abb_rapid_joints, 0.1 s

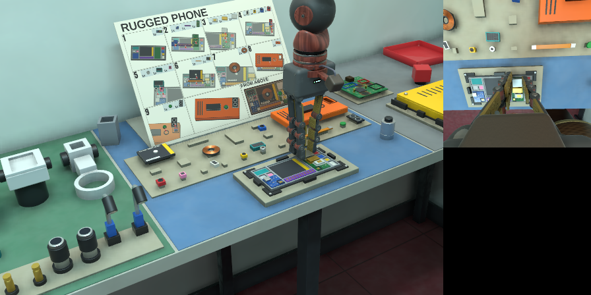R joints -39 29 29 104 3 16 29, 416 317 39, 1 3 -100, 12 -99 -2, 24. Torso joints 255. Camera -375 778 545, 83 -29 -48, -36 -93 -6
MoveAbsJ [-38.9,29.2,29.2,103.7,2.8,16.1,29.1], vmax, fine, tool0;
g_MoveTo 23.5;
Set_torso [255.2];

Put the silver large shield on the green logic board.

MoveAbsJ [-39.3,30.0,28.8,102.9,0.4,17.9,31.8], vmax, fine, tool0;
g_MoveTo 22.0;
